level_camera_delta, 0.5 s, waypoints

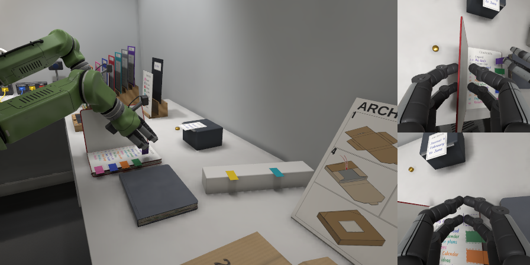R -148 300 727, 47 74 49, 45 27 -85, 0, tips 18 -6 146, 18 7 146, -18 6 146, -18 -7 146. L -294 242 845, 53 85 2, 47 -28 -84, 15, tips 18 15 147, 18 -15 146, -18 -15 146, -18 15 146. Base. Camera 379, 1 35 94, 100 -2 0

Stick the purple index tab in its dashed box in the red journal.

R505511493494500497500t500502499i500496499m500495498r500504499 L500500500500500500499t500500500i500501500m500500500r500500500 B500500500
